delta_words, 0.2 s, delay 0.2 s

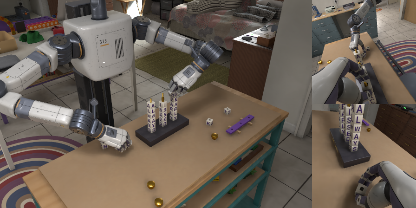R -152 730 860, 3 91 41, 100 0 -8, 21, tips 15 28 125, 24 65 125, 7 64 126, -10 41 66, -22 40 59. L 70 578 1014, -29 91 29, 72 0 69, 19, tips 15 -29 124, 24 -63 126, 6 -64 125, -11 -42 56, -22 -41 51. Base. Camera 1564, -1 53 85, 100 1 0

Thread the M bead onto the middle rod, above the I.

R right 0 close 17t502521493i499491498m499490495r500500497l500500497 L down 1 open 12t500507500i500493500m500493500r500500501l500500500 B500500500
